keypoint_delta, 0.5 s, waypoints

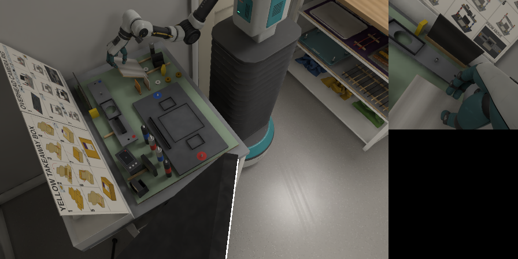R -372 1036 1018, -5 100 -4, -84 -6 -53, 26, tips 15 26 125, 24 67 125, 7 68 125, -10 40 66, -22 39 60. Base. Camera 1948, -1 85 53, 100 1 0

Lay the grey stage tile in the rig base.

R563479540438496461465483478t500500500i499493498m500493498r500500500l500500499 B500500500
